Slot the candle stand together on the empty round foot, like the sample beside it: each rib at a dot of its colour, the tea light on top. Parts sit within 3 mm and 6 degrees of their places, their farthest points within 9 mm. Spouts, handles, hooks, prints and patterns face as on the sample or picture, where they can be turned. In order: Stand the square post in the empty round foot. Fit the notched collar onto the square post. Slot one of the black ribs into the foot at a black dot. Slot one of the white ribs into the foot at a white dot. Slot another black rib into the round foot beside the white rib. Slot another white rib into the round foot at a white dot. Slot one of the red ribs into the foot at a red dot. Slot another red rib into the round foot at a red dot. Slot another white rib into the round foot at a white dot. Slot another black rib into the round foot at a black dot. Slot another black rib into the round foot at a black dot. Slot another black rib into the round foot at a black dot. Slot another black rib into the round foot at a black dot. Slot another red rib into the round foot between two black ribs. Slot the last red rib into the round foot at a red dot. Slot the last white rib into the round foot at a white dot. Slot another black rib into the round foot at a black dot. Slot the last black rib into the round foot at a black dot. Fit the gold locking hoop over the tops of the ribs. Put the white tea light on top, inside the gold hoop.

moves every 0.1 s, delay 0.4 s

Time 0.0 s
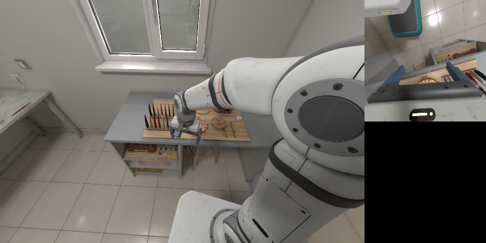C547 R503627340501600499404501527110e536514273 E516548

hold
B503500504
B509500515
B518501532
B528501551
R499500500 B536502568
B542503582
R499500500 B547504596
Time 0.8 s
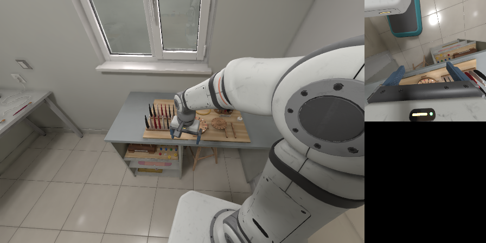C547 R503627340501600500404501527110e536514272 E516548

B550506603
B549505605
R500500499 B545505602
B542509590
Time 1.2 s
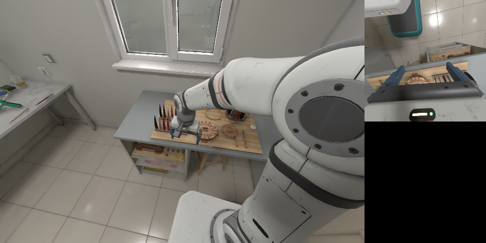C547 R503627340501600500404501527110e536514271 E516548

B535510573
R500501501 B524508554
B515512525
B506515498
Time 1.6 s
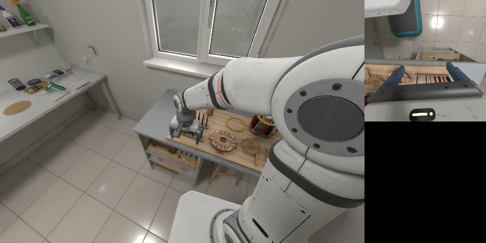C546 R503627340500600500404501527110e535514271 E516548

R500501502
hold
hold
hold
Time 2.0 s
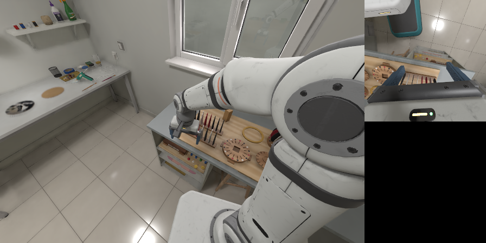C547 R503627339501600499404501527110e536514272 E516548

hold
hold
hold
hold
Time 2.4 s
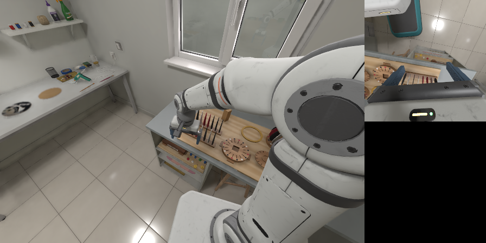C547 R503627340501600499404501527110e536514273 E516548

B500500500 E498500
E481502
E452505
E418509
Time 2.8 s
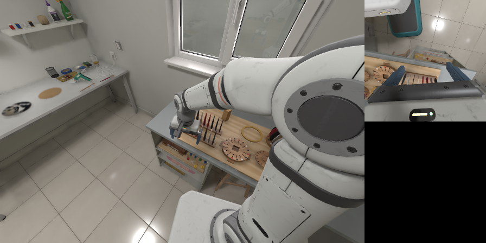C547 R503627340501600499404501527110e536514273 E516548

E393512
E386513
E400511
E432508
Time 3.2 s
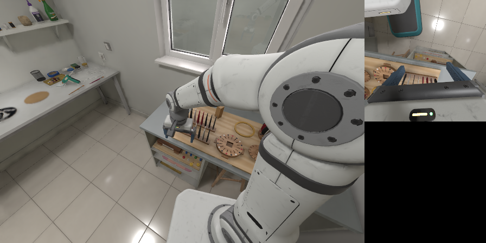C547 R492627340501600500401501517110e531514276 E510548

hold
hold
hold
hold
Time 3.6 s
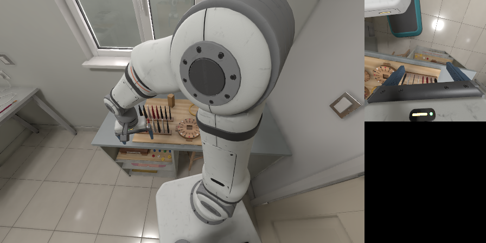C550 R447626327501600500404501473110e509513287 E484551

hold
hold
R502502513500502500460
R503504528500505500460
R504506544500508500460
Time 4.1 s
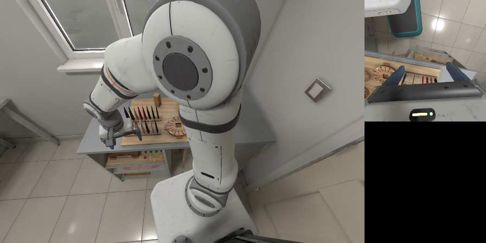C551 R439626322501600500406501465110e504513287 E480552

R505507552500509500462
R506508557501510500500
R507508558501511500500
R507508559501511500500
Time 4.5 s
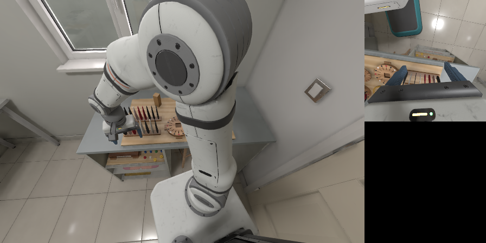C551 R440627330501600500405501469095e503513290 E480552

R506508559500510500500
R506509558501510500500
R506509558501510500500
R507508558501511500500
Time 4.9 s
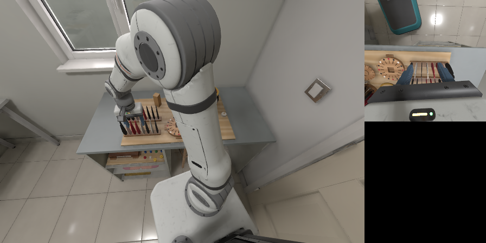C551 R442630353501600500401501484061e497517301 E480552

R506508559501511500500
R506508558501510500500
R506508558500510500500
R506508558501510501500
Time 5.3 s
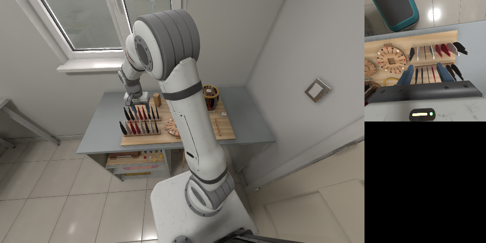C551 R444634377501600499400501498061e492523315 E480552

R506509558501510501500
R506509557501510500500
R506509557500511500500
R506510556500510500500
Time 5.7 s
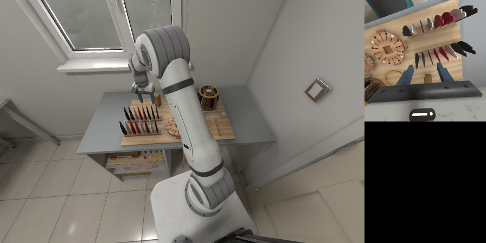C551 R447637401501600499401501513061e489533331 E480552

R506512551501509500500
R504517539501507500500
R502521525501505500500
R501524514
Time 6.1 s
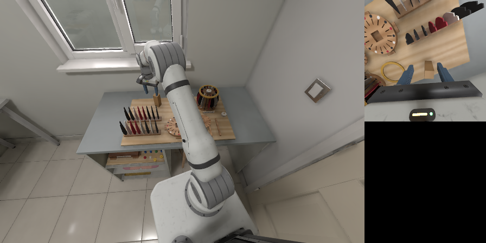C551 R449641425500600499404500528061e488547346 E480552

R501523507501501500500
R500515502
hold
hold
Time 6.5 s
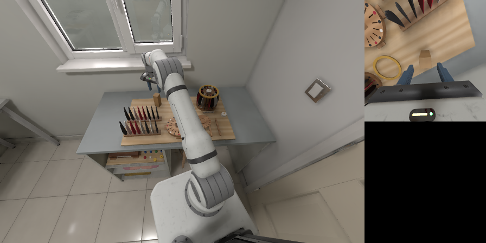C551 R451648440500600499407500537061e487563358 E480552

R500499500
hold
R500500500
hold
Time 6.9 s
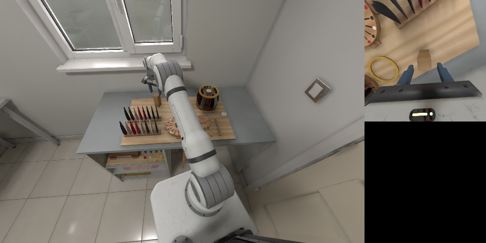C551 R451653441500600500407500537061e486567360 E480552

hold
R501510499500501500486
R502520499
R502528499
R501530499
R500531499
R500531500
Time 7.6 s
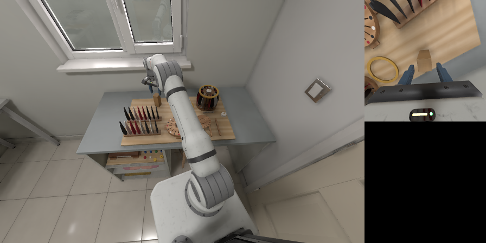C551 R451656441500600500408500538053e486567361 E480552

R500529500
R500525500
R500514500
R500505500
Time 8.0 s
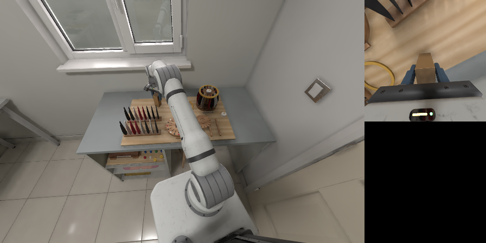C551 R451669441500600500408500538047e485572363 E480552

hold
hold
hold
R500499500500500500497
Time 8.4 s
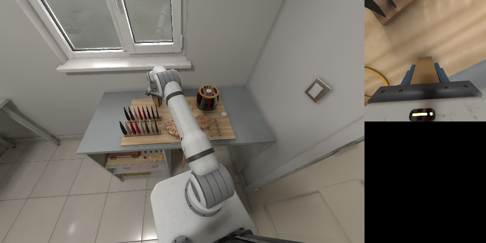C551 R451677441500600500408500538047e485578364 E480552

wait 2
R500500499500500500497
hold
R500500500500500500497
hold
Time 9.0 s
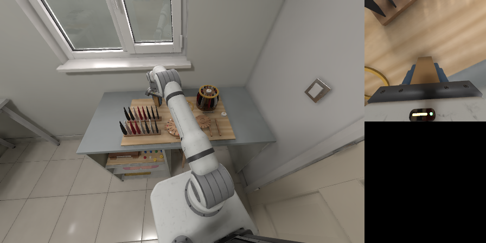C551 R451677441500600500408500538044e485578365 E480552

R500500500500500500497
hold
hold
R500499500500500500496
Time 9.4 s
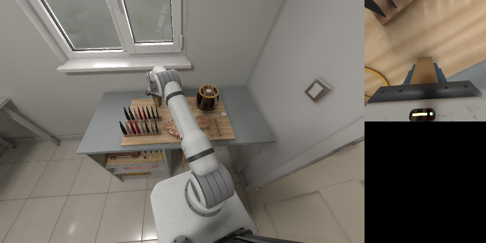C551 R451677441500600500408500538039e484578365 E480552

R500499500500500500508
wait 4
R501487499
R502476497
R511471486500496501500
R521477472500493500500
R529485462500491500500
R533494457499490500500
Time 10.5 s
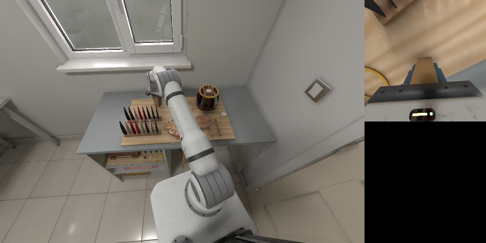C551 R452676441500600500408500538039e485577364 E480552

R534500456499489500500
R534500456499489499500
R534499455499489499500
R534499455500489500500
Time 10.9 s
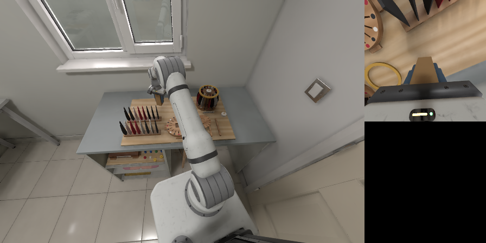C551 R459666431500600501405499530039e489560358 E480552

R534500456500489500500
R534499456499490499500
R532499458499490499500
R529500462499491500500
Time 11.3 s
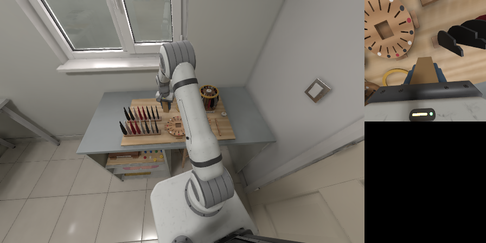C551 R473666413500600500401500515039e497545349 E480552

R521506473499493500500
R513510484
R505509493500498499500
hold
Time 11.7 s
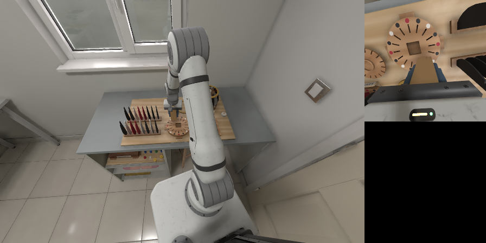C551 R487666394500600500400500499039e504535340 E480552

R500500500500500500500
hold
hold
hold
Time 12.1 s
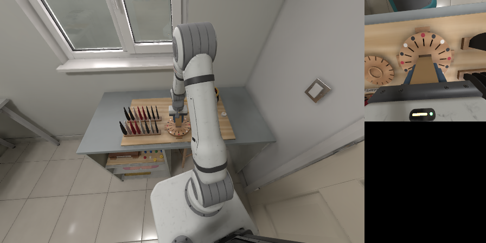C551 R493669386500600499400500493039e506533338 E480552

hold
R499504499
R499507498
R499508498
R500507500
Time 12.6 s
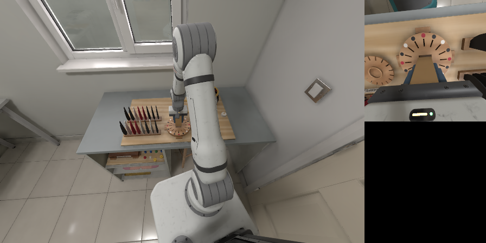C551 R493669386500600499400500493039e506533339 E480552

R500508500
R500509500
R500510500
R500511500
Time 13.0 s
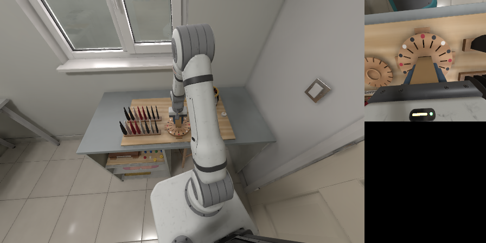C551 R493672386500600499400500493039e506534340 E480552

R500509500
hold
hold
R500508500
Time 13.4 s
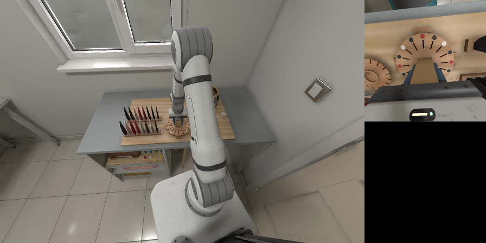C551 R493674386500600499400500493039e505536342 E480552

R500510500
R500511500
hold
hold
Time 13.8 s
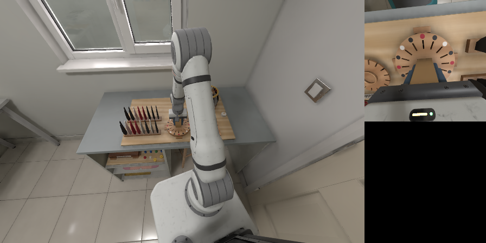C551 R493676386500600499400500493039e505537343 E480552

R501506500499500501517
R501502500
R501501500
hold
hold
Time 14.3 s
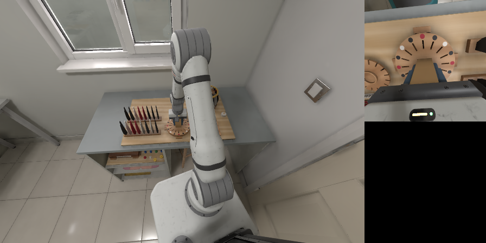C551 R492676387500600500400500493039e504537343 E480552

R500488500
R500474500
R500459500
R501451500500499500500
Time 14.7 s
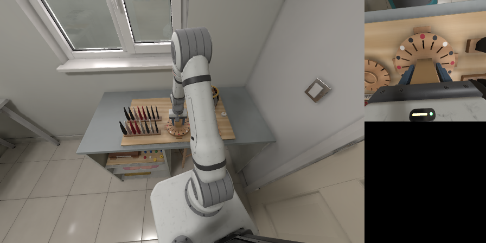C551 R493676386500600499400500493056e505536343 E480552

R507450502500493500500
R517456504500486500500
R533474508500473500500
R546491512500461500504
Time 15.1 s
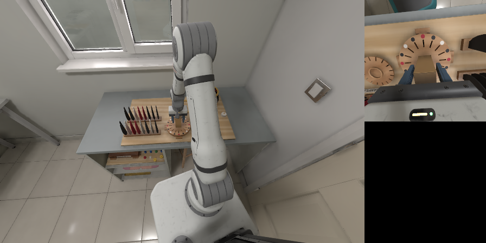C551 R493666386499600499400499493056e507531336 E480552

R553500513501454499500
R555501513501452499500
R555502512501453499500
R553506513501455499500
